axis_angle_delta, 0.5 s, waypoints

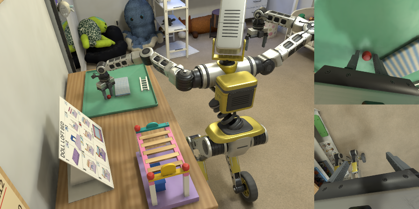R 320 -338 220, 0 0 -100, 0 -100 0, 110. L 389 626 23, 0 0 -100, 60 -80 0, 40. Base. Camera -983 565 913, 79 -14 -60, -24 -97 -8

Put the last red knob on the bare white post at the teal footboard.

left position: -0.1 0.0 1.6; gripper: 0.0
base: 0.0 0.0 0.0
